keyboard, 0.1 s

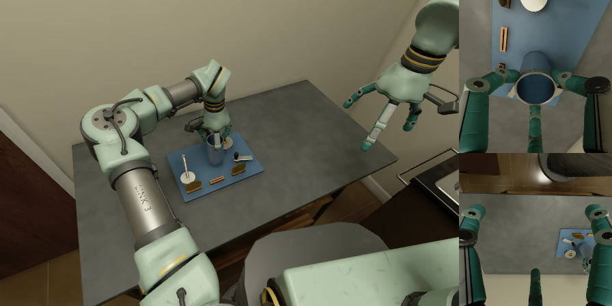R 355 364 387, 0 100 -1, -100 0 5, 142, tips 0 -82 147, 71 41 147, -71 41 147. L -28 571 503, 0 100 0, -94 0 34, 50, tips 0 33 145, 28 -17 146, -29 -17 146. Base. Camera 697, 3 78 62, 100 -4 0

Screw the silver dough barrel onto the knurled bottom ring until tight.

L> a13 r20 s4 q5 x15
